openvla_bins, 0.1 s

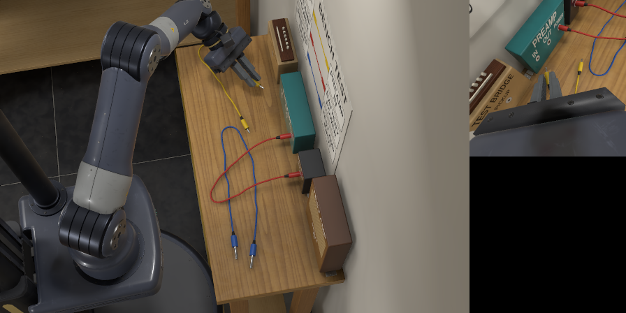R 44 -186 1691, 63 68 38, -60 73 -32, 9. Camera 1538, -2 -41 -91

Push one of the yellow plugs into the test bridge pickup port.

126 122 130 127 122 115 1
